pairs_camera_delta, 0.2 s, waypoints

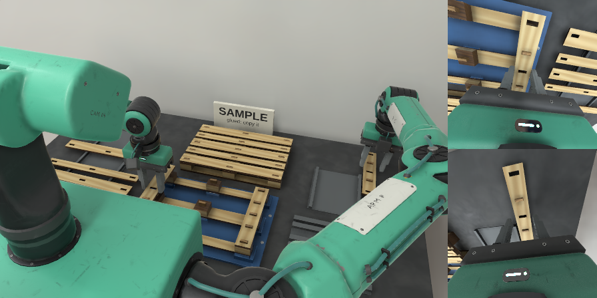R 425 43 1092, -8 78 62, 95 25 -20, 45. L -181 94 976, 1 80 60, -95 -17 25, 35. Base. Camera 731, -1 -80 -60

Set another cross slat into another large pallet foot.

R: position x=+0 y=+0 z=+0 | L: position x=+0 y=+2 z=+2 grip=-35 | base forward=+0 left=+0 turn_left=+0.0
